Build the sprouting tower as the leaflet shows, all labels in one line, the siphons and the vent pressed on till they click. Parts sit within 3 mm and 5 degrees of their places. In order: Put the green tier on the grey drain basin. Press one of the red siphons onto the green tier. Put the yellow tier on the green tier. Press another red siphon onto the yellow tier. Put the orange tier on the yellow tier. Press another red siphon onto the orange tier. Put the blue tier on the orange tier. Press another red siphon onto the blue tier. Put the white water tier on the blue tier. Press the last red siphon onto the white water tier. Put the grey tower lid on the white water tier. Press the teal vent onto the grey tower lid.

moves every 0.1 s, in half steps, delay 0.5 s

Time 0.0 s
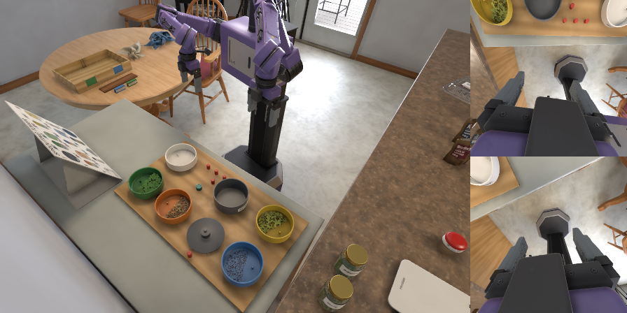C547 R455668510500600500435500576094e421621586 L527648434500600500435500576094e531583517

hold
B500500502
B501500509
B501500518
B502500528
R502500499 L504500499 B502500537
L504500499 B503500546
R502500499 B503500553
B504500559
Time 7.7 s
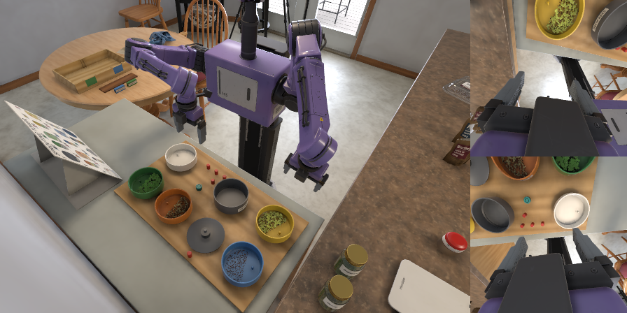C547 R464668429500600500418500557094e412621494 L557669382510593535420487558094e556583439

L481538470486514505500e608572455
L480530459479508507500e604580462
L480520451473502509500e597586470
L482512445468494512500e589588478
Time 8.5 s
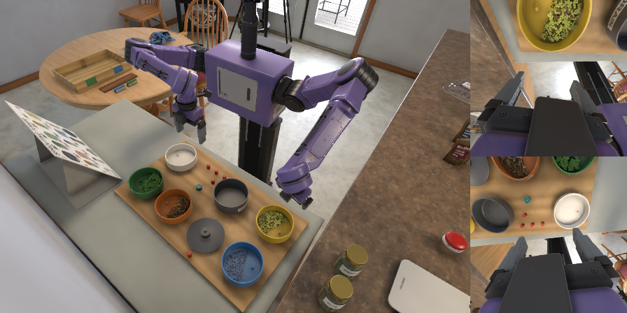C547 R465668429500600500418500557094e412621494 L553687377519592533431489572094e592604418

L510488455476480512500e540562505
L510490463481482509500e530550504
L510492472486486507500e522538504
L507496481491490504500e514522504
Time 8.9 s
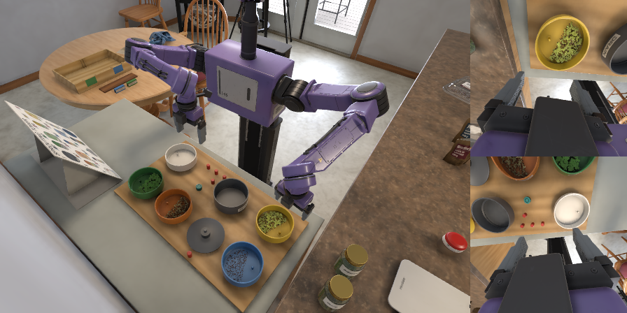C547 R465668429500600500418500557094e412621494 L551687366509599515426497567094e605619416

L505498491495496503500
L501498498
hold
hold
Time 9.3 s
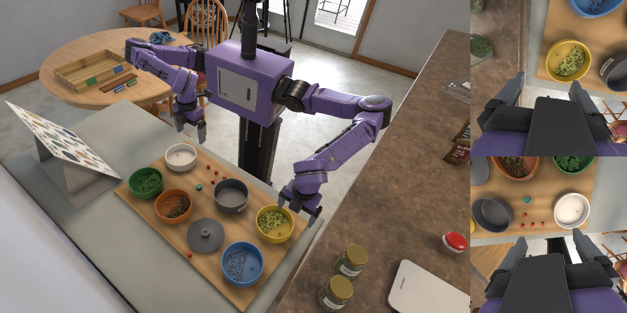C547 R465667429500600500418500557094e412621494 L552685359501600502419500558094e612629417

hold
hold
R499500496498500501500
R495502486493500502500
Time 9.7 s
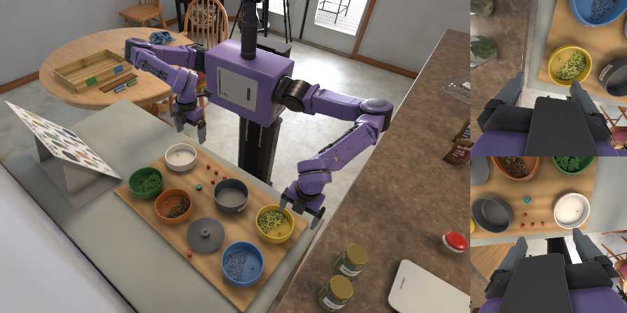C547 R465668429500600500418500557094e412621494 L553684358500600500418500557094e613631417

R492502475486500505500
R489502464480500505500e501492504
R488500451473498507500e501490504
R485496440467496508500e501490504
R485494432462496510500e501492504
R484488421456494511500e500490506
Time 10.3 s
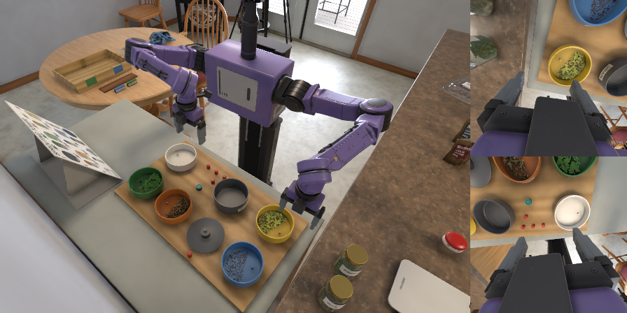C547 R464668427499600497418501557094e412621494 L553684358500600500418500557094e613631417

R486478413450490509500e502486509
R490468408445488510500e501484511
R496458406442484509500e501484511
R505450406440480509500e501484511
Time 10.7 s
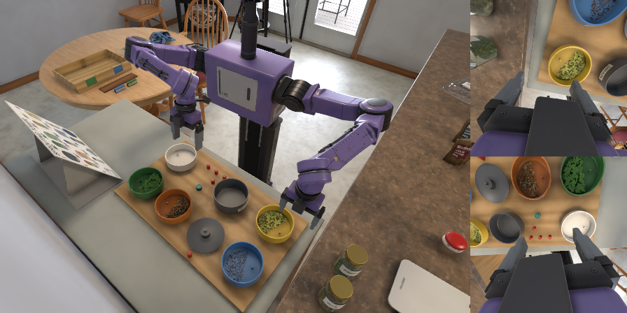C547 R461668417494597478416507555094e412620494 L553684358500600500418500557094e613630417

R516440411438472508500e501484511
R530432421436466507500e501482513
R543426433438460506500e501482513
R560424448441454505500e503482513
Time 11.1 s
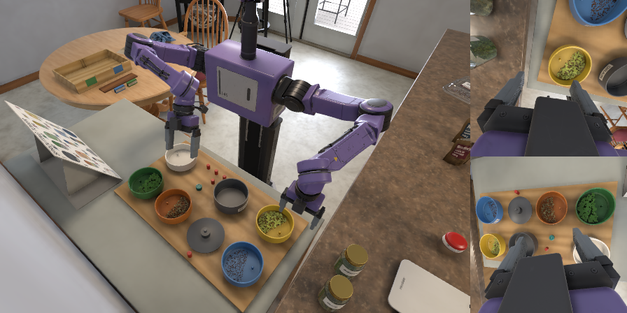C547 R459663401490585448412517545094e413617496 L553684358500600500418500557094e613631417

R575426467445446504500e503484513
R592434488449438503500e503484513
R606444512455432504500e501486511
R617456536462426504500e502488509
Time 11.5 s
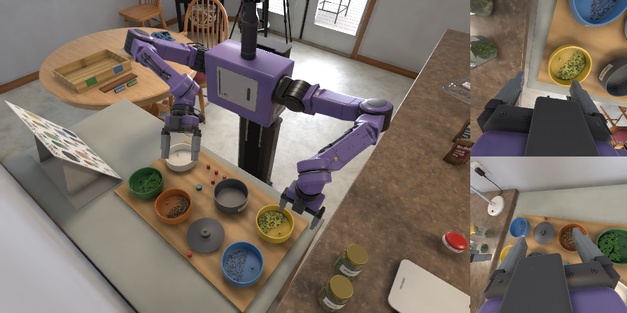C547 R463652386499559419405524519094e413614497 L553684358500600500418500557094e613630417

R619472559469420506500
R612490576479418509500
R595508586488420513500e504496501
R570528585498424516500e505498495
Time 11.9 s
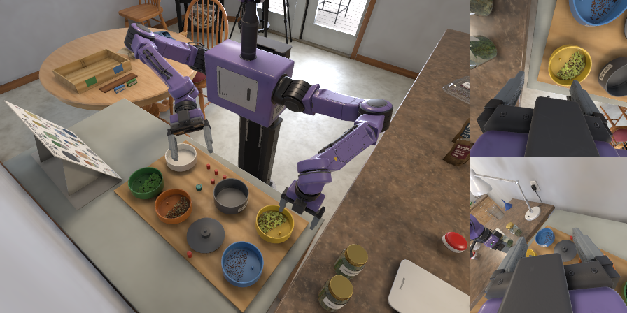C547 R478639382529532410405521477094e414610499 L553684358500600500418500557094e613631417

R536548574506430522500e503506490
R494564552515442527500e504510485
R447578521524458533500e504518478
R401592490533474540500e505524472
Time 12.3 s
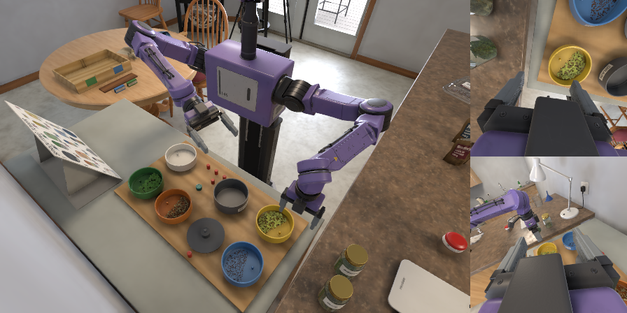C547 R499636393567522430427510433094e415609500 L553684358500600500418500557094e613631417

R360604466539492548500e506528469
R330610456544508553500e507532467
R306608458544522558500e506532469
R297600468546530560500e508532471
